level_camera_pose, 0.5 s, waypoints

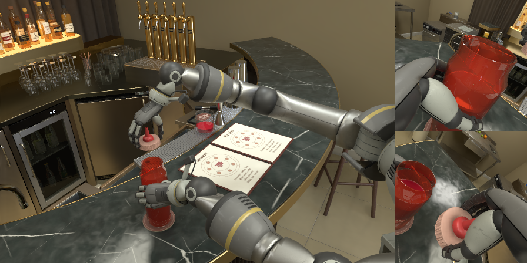R -162 465 777, 0 100 0, -85 0 -52, 60, tips 12 6 105, 17 79 106, 3 80 105, -11 75 102, -23 75 92. L -144 557 674, -20 54 82, 97 0 24, 66, tips 13 -1 105, 18 -79 105, 3 -79 105, -11 -78 102, -23 -75 91. Camera 1786, -2 50 87, 100 5 0
R459616444500600500415500448060t500500500i500500500m500500500r500500500l500500500 L464639419480554582597500524066t500500500i500500500m500500500r500500500l500500500

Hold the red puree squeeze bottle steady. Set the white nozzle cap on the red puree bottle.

R463610427500600500436500423046t500520498i499488501m500493500r500497500l500501500 L464639419480554582597500524051t500478500i500512501m500505500r500503500l500499500
